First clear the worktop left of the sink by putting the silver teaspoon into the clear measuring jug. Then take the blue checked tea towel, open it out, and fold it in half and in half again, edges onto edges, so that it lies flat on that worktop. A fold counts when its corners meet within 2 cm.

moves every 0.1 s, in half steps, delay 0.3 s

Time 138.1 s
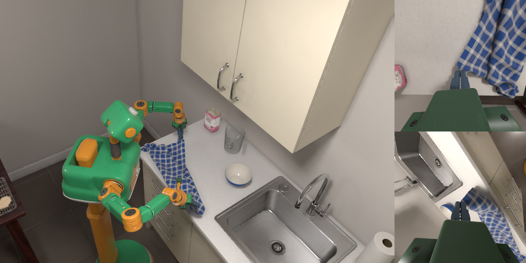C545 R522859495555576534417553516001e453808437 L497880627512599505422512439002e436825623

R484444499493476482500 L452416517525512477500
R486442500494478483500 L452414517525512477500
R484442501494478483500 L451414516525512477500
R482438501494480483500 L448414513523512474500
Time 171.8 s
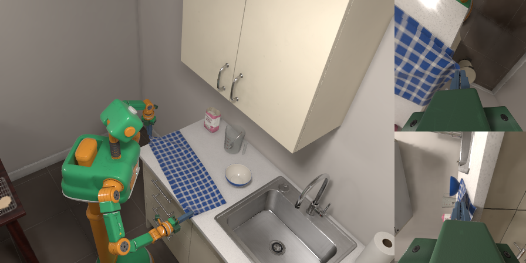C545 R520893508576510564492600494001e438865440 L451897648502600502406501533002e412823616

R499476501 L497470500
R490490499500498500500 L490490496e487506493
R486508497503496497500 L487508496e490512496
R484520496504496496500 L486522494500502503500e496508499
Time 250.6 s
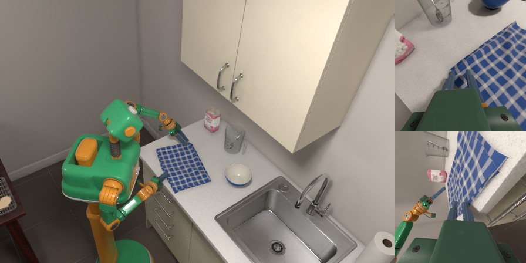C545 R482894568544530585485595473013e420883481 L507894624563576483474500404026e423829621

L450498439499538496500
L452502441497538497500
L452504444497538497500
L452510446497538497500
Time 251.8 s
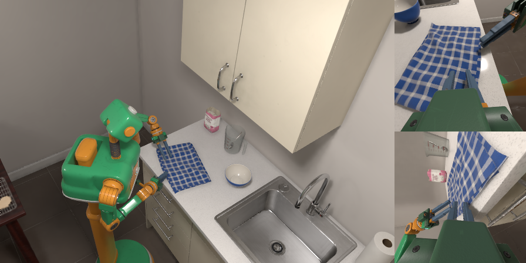C545 R482894568544530585485595473013e420883481 L481897595541571443419501442026e412836616

hold
L500500497
hold
R500502497 L501502499
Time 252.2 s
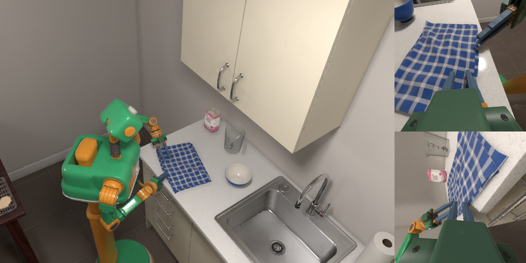C545 R482894568544530585485595473013e420883481 L480899595540571442418500443026e412836616

R500508497 L500508500
R499512499 L499512499
R499512499 L500512497
R499508499 L500508497501500499500
R500506497 L499506499
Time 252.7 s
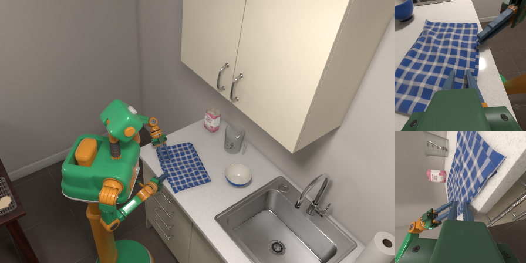C545 R482896568544530585485595473013e420883481 L480901595540571442418499443026e413837616

R501504499 L501508499
hold
hold
hold
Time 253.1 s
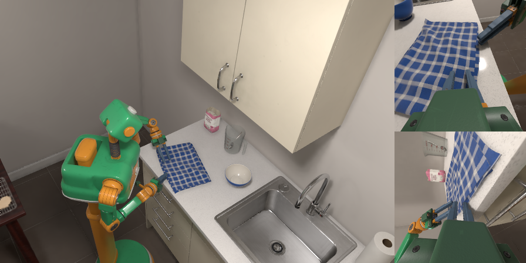C545 R482897568544530585486595473012e420883480 L480901595541570442418500443026e413837616

R501502499
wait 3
R503504500
R500502503
R499502504
R499502507
R500504506
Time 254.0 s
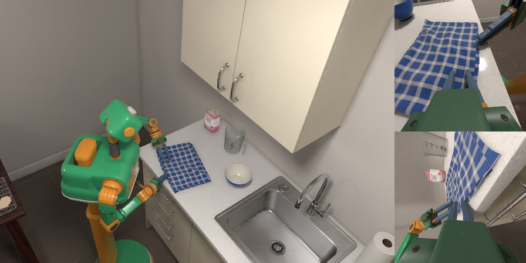C545 R482897569544530585486595473012e420883481 L480901595540570441418500443026e413837616

R500504506
R499502504
hold
hold
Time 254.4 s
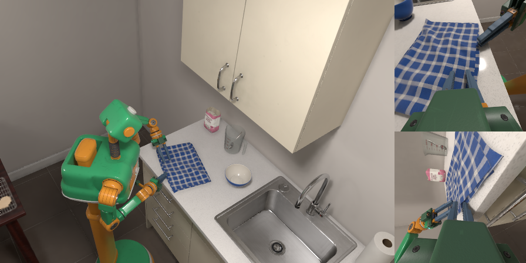C545 R481897570544530585486595473012e420883482 L480901595540570441418500443026e413837616

hold
R501498499 L501500499
R503492497 L503492497
R503484494 L516482493
R503478489500502500500 L530470484501498501500
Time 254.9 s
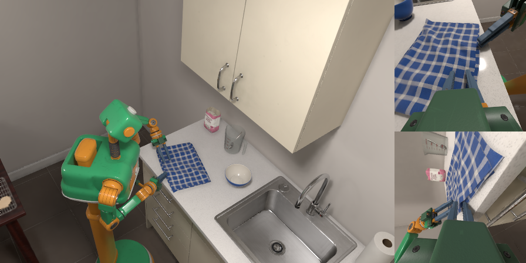C545 R481897570544530585486595473012e419883482 L480901595540570441418500443026e413837616

R501480482503502497500 L551468469e533494515
R501486476504502496500 L571472457500496500500
R503490472506504497500 L586476450500494497500
R506492472507504496500e486498483 L592480445499494499500
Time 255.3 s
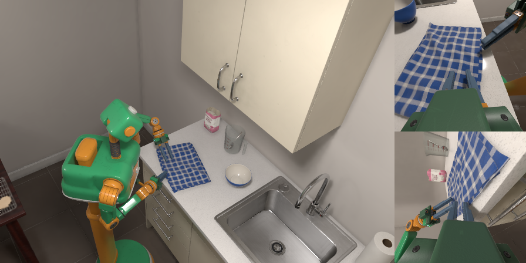C545 R481893569545530584486595474013e418883481 L487896592540572443418499443026e416835618

R506494475507504496500 L593486443499494499500
R506494477506506497500 L592492445
R504494479506506497500 L592498445500496497500
R504494482507506496500 L593504443500494497500
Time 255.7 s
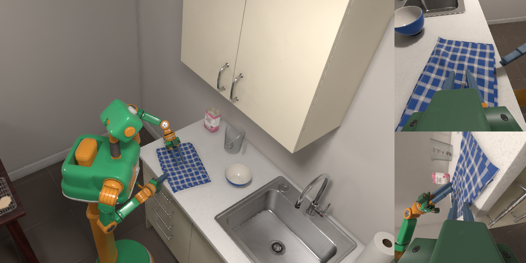C545 R482891563548525584488597478013e416883477 L506893581542572444420499440026e434833623

R504494482507506496500 L590508443
R504496482504506496500 L586510445500496497500
R506496483503504497500 L571516455501496499500
R504496484503502497500 L551520466
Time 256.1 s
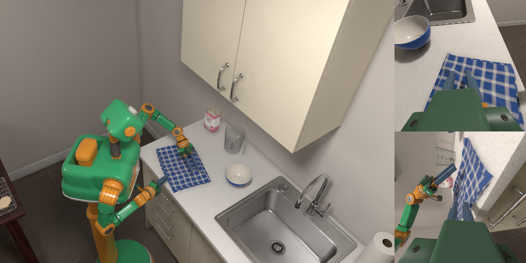C545 R484890559552520583489598483013e415883474 L525894570543571445421499438026e456830620

R501498487 L530518482
R500498492 L513514493500498497500
R499500496 L503508497
hold
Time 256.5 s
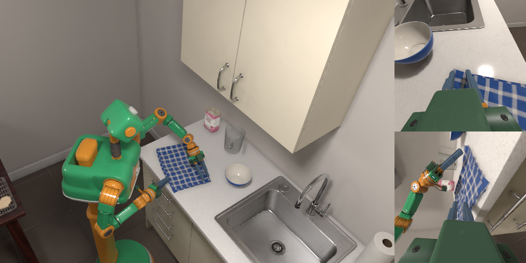C545 R485890556554518582490598485013e415882471 L537898562544572446422499437026e469831613

hold
hold
L499500499
L499504499
L497508500
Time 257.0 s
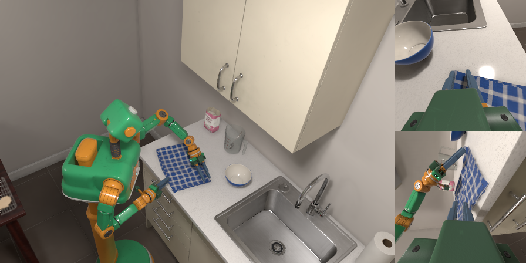C545 R485890555554518582490598485013e415882471 L538899562545571446423500437026e470832613

L497508500
L497506497
L497504497
L499504499
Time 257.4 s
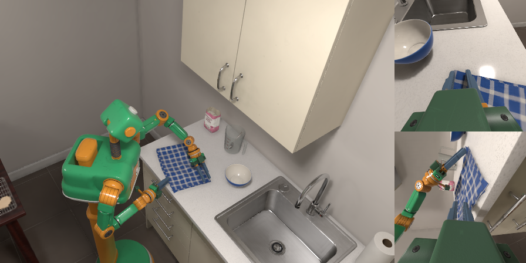C545 R485890555554518582490598485013e415882471 L538900562544571446423500437026e470833613

L499504499
hold
L497502497
L497502497
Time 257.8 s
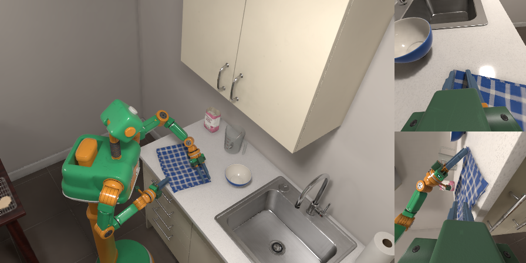C545 R485890555554518582490598485013e415882471 L538901562545571446423500437026e470833612

hold
hold
hold
hold
L496502499
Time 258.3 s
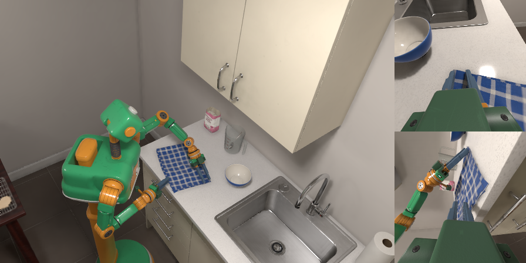C545 R485890555554518582490598485013e415882471 L538902562545571446423500437026e471834612

hold
L499498499
L499498499
hold
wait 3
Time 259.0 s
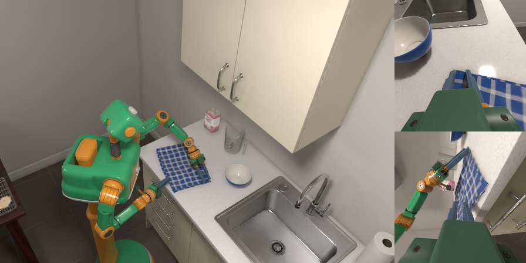C545 R485890555554518582490598485013e415882471 L538902562545571446423500437026e470834612

hold
R497498497 L496492499
L496482499499498499500
R496494496 L493468501
R493490493 L487452504499496499500
R493482487500502500500 L477438511497492497500
R493478484 L468428518494486494500
